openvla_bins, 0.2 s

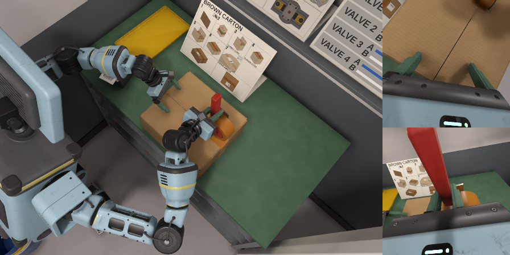R 90 -61 1106, 65 -49 58, 73 61 -30, 22. L -79 -122 1325, 51 52 69, -39 85 -36, 109. Base. Camera 2199, 3 -38 -93

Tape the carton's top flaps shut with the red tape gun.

110 113 133 124 132 127 1 128 128 128 128 128 128 255 128 128 128
